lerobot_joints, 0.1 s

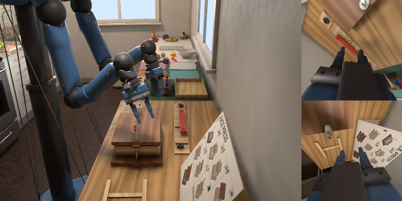R joints 24 3 129 -6 -106 -125, 449 -403 244, 36 -26 -90, 93 19 32, 42. L joints -34 20 102 -2 -108 -115, 501 -58 215, 23 -11 -97, -50 84 -21, 43. Torso joints 776. Base. Camera 512 -1317 709, -4 92 -40, 100 3 -3
{"right_j1.pos": 24.0, "right_j2.pos": 2.9, "right_j3.pos": 129.0, "right_j4.pos": -5.5, "right_j5.pos": -106.1, "right_j6.pos": -125.1, "right_grip.pos": 45, "left_j1.pos": -34.1, "left_j2.pos": 20.0, "left_j3.pos": 102.5, "left_j4.pos": -2.3, "left_j5.pos": -108.2, "left_j6.pos": -115.2, "left_grip.pos": 45, "t1.pos": 776.2, "forward.pos": 0.0, "left.pos": 0.0, "turn_left.pos": 0.0}

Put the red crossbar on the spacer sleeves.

{"right_j1.pos": 25.2, "right_j2.pos": 4.2, "right_j3.pos": 127.6, "right_j4.pos": -3.8, "right_j5.pos": -105.8, "right_j6.pos": -120.1, "right_grip.pos": 45, "left_j1.pos": -31.0, "left_j2.pos": 21.9, "left_j3.pos": 97.6, "left_j4.pos": 0.0, "left_j5.pos": -107.0, "left_j6.pos": -109.4, "left_grip.pos": 45, "t1.pos": 776.2, "forward.pos": 0.0, "left.pos": -0.1, "turn_left.pos": 0.0}
